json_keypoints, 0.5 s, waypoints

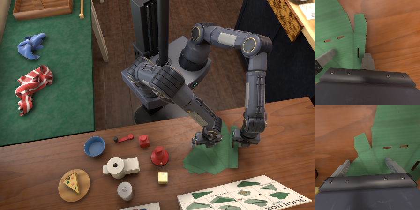R 464 -127 16, -1 -2 -100, 48 88 -2, 109. L 573 5 37, 3 1 -100, 73 68 3, 0. Base. Camera 669 -533 1116, -42 28 -86, 60 80 -3
{"right": {"points": [464.7, -124.8, 135.5, 433.1, -183.3, 16.6, 494.4, -70.0, 14.4]}, "left": {"points": [570.0, 3.0, 157.2, 580.7, 11.6, 37.5, 566.0, -2.0, 36.9]}, "base": [0.0, 0.0, 0.000]}

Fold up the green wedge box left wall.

{"right": {"points": [466.6, -121.5, 125.9, 432.0, -184.7, 10.0, 494.4, -70.9, 2.2]}, "left": {"points": [557.4, -10.1, 171.5, 579.5, 9.7, 51.4, 535.1, -30.7, 51.6]}, "base": [-0.1, 0.0, 0.000]}
